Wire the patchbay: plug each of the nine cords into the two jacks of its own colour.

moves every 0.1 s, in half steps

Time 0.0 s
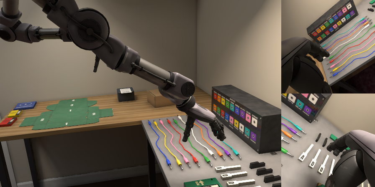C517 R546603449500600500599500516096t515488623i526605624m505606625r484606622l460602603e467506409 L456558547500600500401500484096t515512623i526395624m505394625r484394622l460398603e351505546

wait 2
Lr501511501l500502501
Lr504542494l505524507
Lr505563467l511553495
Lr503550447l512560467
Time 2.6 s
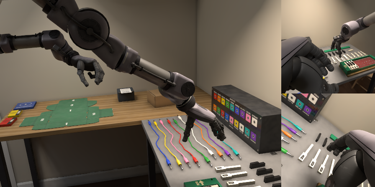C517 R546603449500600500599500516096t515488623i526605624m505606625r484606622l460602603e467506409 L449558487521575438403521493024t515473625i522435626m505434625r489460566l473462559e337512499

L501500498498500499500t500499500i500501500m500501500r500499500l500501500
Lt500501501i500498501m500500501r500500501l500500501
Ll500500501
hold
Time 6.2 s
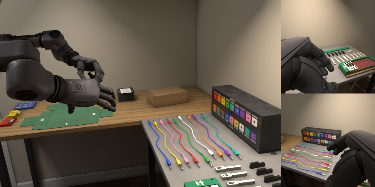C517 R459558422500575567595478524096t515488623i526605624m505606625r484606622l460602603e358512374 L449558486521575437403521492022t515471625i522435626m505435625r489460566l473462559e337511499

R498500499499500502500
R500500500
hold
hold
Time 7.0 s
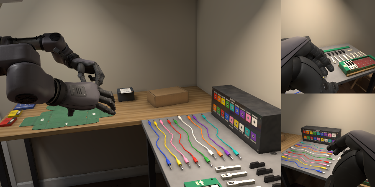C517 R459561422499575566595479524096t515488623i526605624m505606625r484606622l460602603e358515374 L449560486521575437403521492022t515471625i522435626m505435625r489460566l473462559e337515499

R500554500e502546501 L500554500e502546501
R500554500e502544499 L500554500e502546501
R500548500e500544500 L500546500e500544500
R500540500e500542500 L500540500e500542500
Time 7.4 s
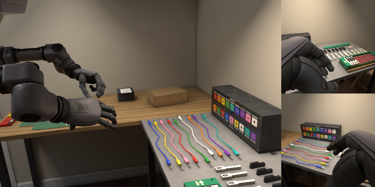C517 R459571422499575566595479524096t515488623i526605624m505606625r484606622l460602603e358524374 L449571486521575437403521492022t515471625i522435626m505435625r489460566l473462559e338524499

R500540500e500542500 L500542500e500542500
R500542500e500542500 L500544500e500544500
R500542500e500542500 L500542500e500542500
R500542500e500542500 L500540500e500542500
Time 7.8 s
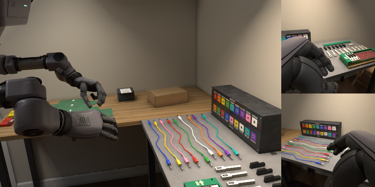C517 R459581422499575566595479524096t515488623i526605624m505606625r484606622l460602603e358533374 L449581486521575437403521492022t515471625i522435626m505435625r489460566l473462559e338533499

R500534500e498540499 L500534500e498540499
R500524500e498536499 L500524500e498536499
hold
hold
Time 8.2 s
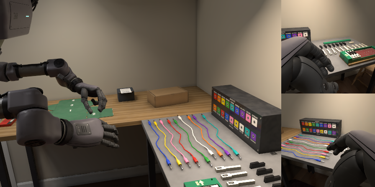C517 R459586422499575566595479524096t515488623i526605624m505606625r484606622l460602603e358540374 L449586486521575437403521492022t515471625i522435626m505435625r489460566l473462559e337540499

hold
hold
hold
E504501
E524508
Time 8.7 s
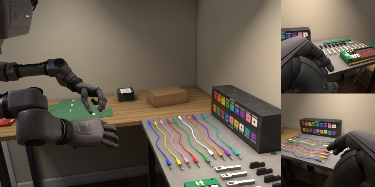C517 R459586422499575566595479524096t515488623i526605624m505606625r484606622l460602603e358540374 L449586486521575437403521492022t515471625i522435626m505435625r489460566l473462559e337540499

E555519
E588530
E606536
E604536
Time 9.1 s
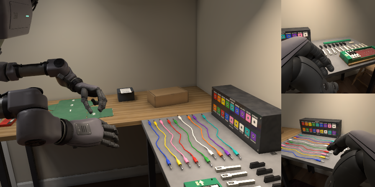C517 R459586422499575566595479524096t515488623i526605624m505606625r484606622l460602603e358540374 L449586486521575437403521492022t515471625i522435626m505435625r489460566l473462559e337540499

E581528
hold
hold
hold
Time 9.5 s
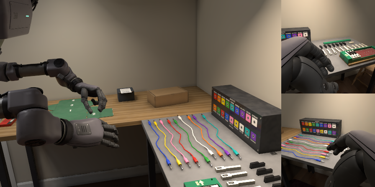C517 R459586422499575566595479524096t515488623i526605624m505606625r484606622l460602603e358540374 L449586486521575437403521492022t515471625i522435626m505435625r489460566l473462559e337540499

hold
hold
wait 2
B501501498
B502503492
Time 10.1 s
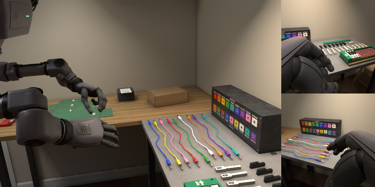C517 R459586422500575566595479524096t515488623i526605624m505606625r484606622l460602603e358540374 L449586486521575437403521493022t515471625i522435626m505435625r489460566l473462559e337540500

B505507484
B509512474
B513517464
B516520455
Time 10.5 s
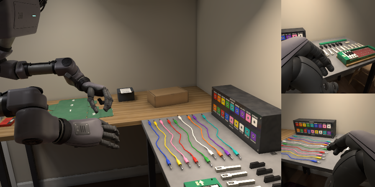C517 R460586422505575566597479516096t515488623i526605624m505606625r484606622l460602603e356540381 L456586487516575435402521501022t515471625i522435626m505435625r489460566l473462559e344540508

B518523447
B521527440
B524530433
B526532427
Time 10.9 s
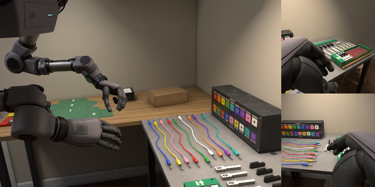C517 R463586423517575564598479498096t515488623i526605624m505606625r484606622l460602603e353540400 L470586487504575434404521519022t515471625i522435626m505435625r489460566l473462559e363540527

B527533423
B529535419
B530536417
B531536417
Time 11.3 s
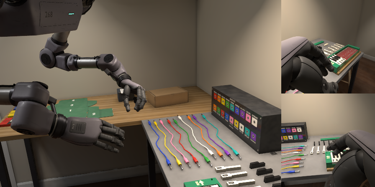C517 R466586422530575559595479478096t515488623i526605624m505606625r484606622l460602603e354540426 L486586484490575434410521538022t515471625i522435626m505435625r489460566l473462559e393540547

B531536416
B530535417
B529535419
B527534423
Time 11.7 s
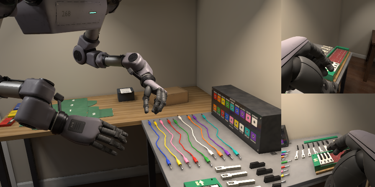C517 R470586421545575549586479453096t515488623i526605624m505606625r484606622l460602603e361540452 L506586475472575439424521561022t515471625i522435626m505435625r489460566l473462559e429540559

B526532426
B524529432
B522527438
B520525444
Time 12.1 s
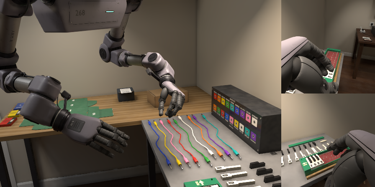C517 R472586419554575539575479437096t515488623i526605624m505606625r484606622l460602603e372540471 L518586465461575446437521575022t515471625i522435626m505435625r489460566l473462559e460540563

B516521453
B512516463
B509512472
B507509481
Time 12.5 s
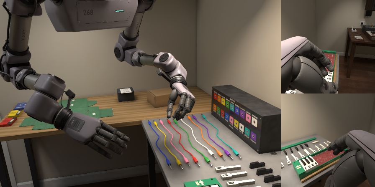C517 R473586418557575534568479430096t515488623i526605624m505606625r484606622l460602603e380540481 L524586459456575450445521581022t515471625i522435626m505435625r489460566l473462559e478540563

B504505490
hold
hold
hold
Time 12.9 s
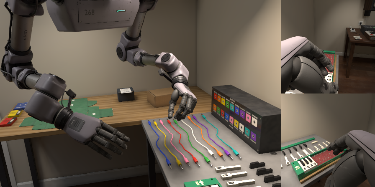C517 R473586418558575533568479429096t515488623i526605624m505606625r484606622l460602603e382540483 L524586459455575451446521581022t515471625i522435626m505435625r489460566l473462559e481540562

hold
hold
L509506506
L520514517502498500500
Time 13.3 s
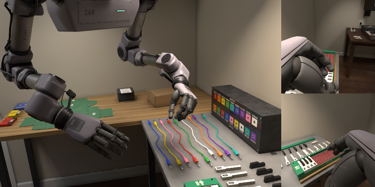C517 R473586418558575533568479429096t515488623i526605624m505606625r484606622l460602603e382540483 L525587460455575451445521581022t515471625i522435626m505435625r489460566l473462559e482540563

L539528531506488497500
L554542544509478492500
L566554554518464488500
L571558559524452487500
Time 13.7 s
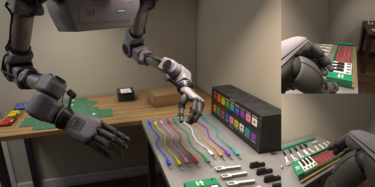C517 R473586418558575533568479429096t515488623i526605624m505606625r484606622l460602603e382540483 L538596469469581451432517571022t515471625i522435626m505435625r489460566l473462559e488537570

L572560557528444486500
L570562557530442488500
L570562554533442491500
L569562552533442493500
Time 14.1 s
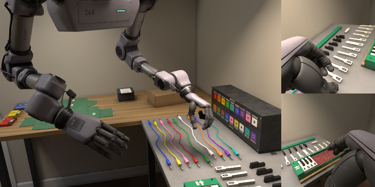C517 R473586418558575533568479429096t515488623i526605624m505606625r484606622l460602603e382540483 L553610481492592462410509542022t515471625i522435626m505435625r489460566l473462559e480539563

L571566549534440495500
L571570549534440497500
L571572549533444502500
L568570546527450505500
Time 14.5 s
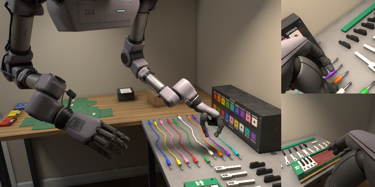C517 R473586418558575533568479429096t515488623i526605624m505606625r484606622l460602603e382540483 L568624493502599483400503505022t515471625i522435626m505435625r489460566l473462559e486546555

L554566538521462504500
L540560527513476502500
L524546518506490501500
L513528512504496499500
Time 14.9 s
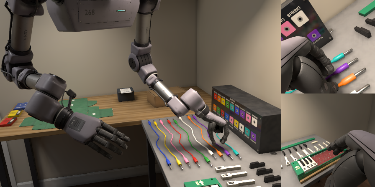C517 R473586418558575533568479429096t515488623i526605624m505606625r484606622l460602603e382540483 L575635498502600491400502491022t515471625i522435626m505435625r489460566l473462559e496551549

L505512505
L500506500
hold
hold
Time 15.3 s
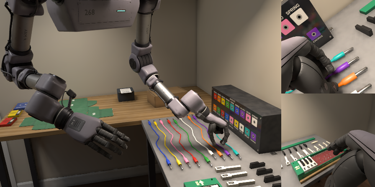C517 R473586418558575533568479429096t515488623i526605624m505606625r484606622l460602603e382540483 L576637498503600491400502490022t515471625i522435626m505435625r489460566l473462559e496551549

L500486502
L500470502
L500444508
L499422515
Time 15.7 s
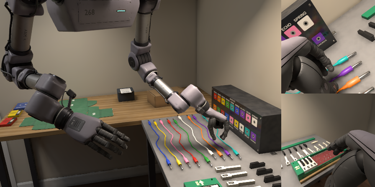C517 R473586418558575533568479429096t515488623i526605624m505606625r484606622l460602603e382540483 L576628499503600491400502490022t515471625i522435626m505435625r489460566l473462559e495550552

L498406523
L497406527
L497424527
L497446527
